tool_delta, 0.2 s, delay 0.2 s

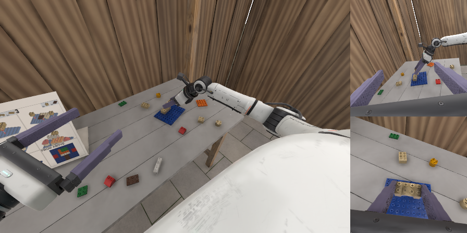R -36 476 572, -59 71 39, 55 0 83, 62. L -202 245 211, 39 14 91, 90 14 -41, 128. Base. Camera 560, 0 72 70, 100 0 0

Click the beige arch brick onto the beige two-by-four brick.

R484504512499500501490 B500500500
